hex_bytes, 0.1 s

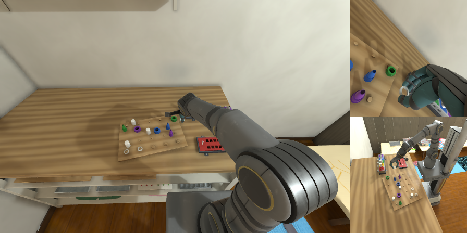R 37 481 453, 0 100 0, 2 0 100, 17, tips 12 24 104, 20 54 105, 5 54 105. Base. Camera 583, 0 72 70, 100 0 0

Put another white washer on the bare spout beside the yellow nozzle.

7138B87D2800800800F9D800800800800800800800800800800800800
